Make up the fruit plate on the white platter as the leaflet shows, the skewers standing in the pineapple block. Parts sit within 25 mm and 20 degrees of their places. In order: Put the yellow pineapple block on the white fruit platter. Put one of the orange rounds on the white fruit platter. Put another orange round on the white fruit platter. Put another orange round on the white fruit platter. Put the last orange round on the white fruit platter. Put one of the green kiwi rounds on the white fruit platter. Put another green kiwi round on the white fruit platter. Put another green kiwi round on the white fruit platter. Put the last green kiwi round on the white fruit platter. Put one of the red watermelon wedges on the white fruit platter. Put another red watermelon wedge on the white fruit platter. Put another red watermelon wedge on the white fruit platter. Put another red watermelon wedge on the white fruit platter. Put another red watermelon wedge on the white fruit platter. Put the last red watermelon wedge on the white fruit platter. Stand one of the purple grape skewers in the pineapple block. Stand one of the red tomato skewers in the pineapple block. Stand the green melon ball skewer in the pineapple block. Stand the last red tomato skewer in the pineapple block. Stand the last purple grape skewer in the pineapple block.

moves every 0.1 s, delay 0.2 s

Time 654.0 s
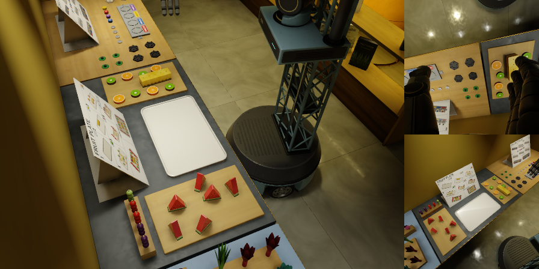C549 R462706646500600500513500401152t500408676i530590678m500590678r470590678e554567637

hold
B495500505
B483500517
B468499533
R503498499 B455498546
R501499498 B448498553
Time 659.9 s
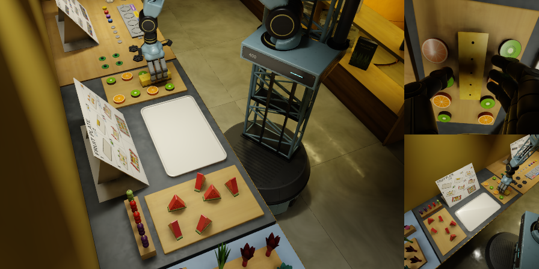C549 R444766584500600500542500409068t500452676i530544678m500544678r470544678e496592586

R500503500t500505500i500495500m500495500r500495500
Rt500505500i500495500m500495500r500495500
Rt500505500i500495500m500495500r500495500
Rt500505500i500495500m500495500r500495500
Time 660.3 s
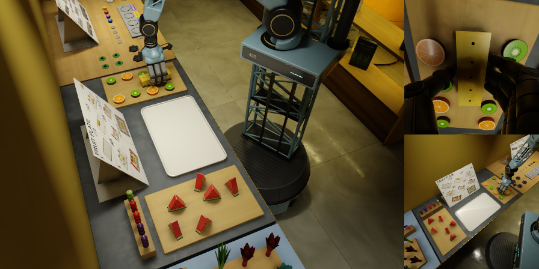C549 R443769584500600500542500409058t500457676i530538678m500538678r470538678e493595586

Rt500505500i500495500m500495500r500495500
Rt500505500i500495500m500495500r500495500
Rt500505500i500495500m500495500r500501500
Rt500504499i500498499m500498499r500498499
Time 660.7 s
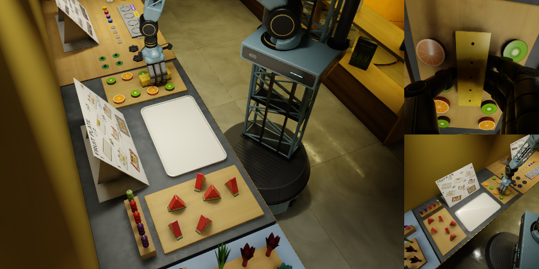C549 R443769584500600500542500409048t500462676i530533678m500533678r470534678e493595586

Rt500512497i500495499m500495499r500494499
Rt500519494i500491497m500491497r500490497
R501498499t500520494i500490497m500490497r500490498
R502487496500501500500t500520494i500489497m500489497r500489497
R504476490500503500500r500489498
R510473474500510500500
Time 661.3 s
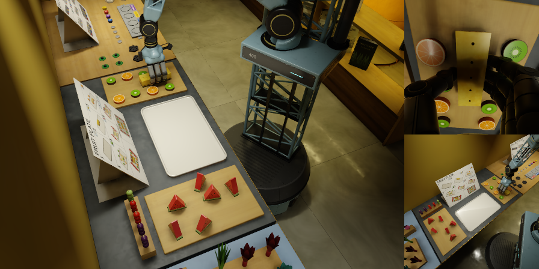C549 R444769584500600500542500409044t500464676i530532678m500532678r470532678e493595586

R518477457500518500500
R521486449500524500500
R521493450500526499500
R520499453500527499500
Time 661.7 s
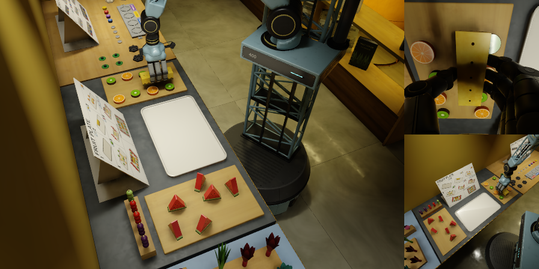C549 R448759573499600500528500404044t500464676i530532678m500532678r470532678e499586577

R519502454500528500500
R518503455500528500500
R518504456500527499500
R518504456500527499500
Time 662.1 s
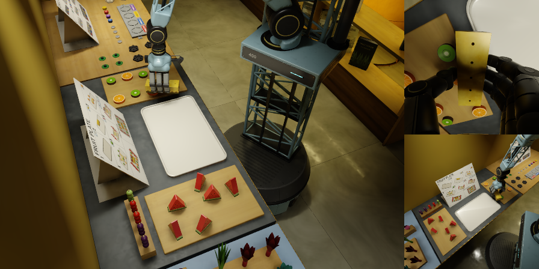C549 R456759552499600500487500401044t500464676i530532678m500532678r470532678e502583557

R519504456500528500500
R519505456500528500500
R519506455500527500500
R519507453500526500500
